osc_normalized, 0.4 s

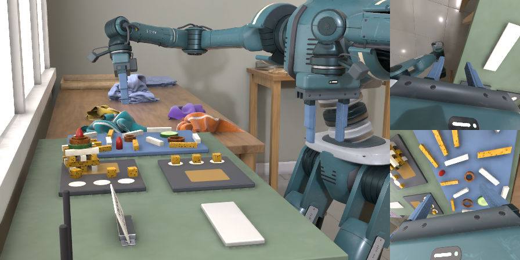R 465 -389 148, 2 28 -96, -33 -91 -27, 110. L 309 316 157, 0 0 -100, 97 -25 0, 50. Base. Camera 999 1126 382, -44 -87 -20, -89 45 0

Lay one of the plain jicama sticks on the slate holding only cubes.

[0.201, 0.010, -0.048, -0.224, 0.021, 0.080, -1.00, 0.000, 0.000, 0.000, 0.000, 0.000, 0.000, 0.09, 0.000, 0.000, 0.000]
